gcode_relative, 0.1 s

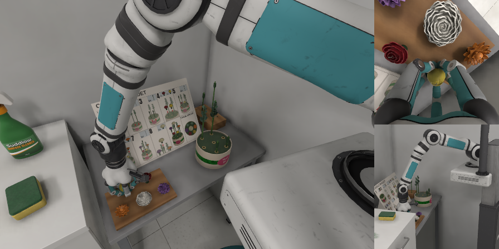R 439 404 31, 0 0 -100, 11 99 0, 10, tips 0 -12 146, 11 -3 146, 7 10 147, -9 12 147, -13 -4 147. Camera 20 334 628, 73 -27 -62, -33 -94 2

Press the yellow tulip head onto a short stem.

G91 G1 X0.2 Y0.0 Z5.9 A0.0 B0.0 C0.0 S0.0
M100 (middle) -0.5 -0.8 -1.5
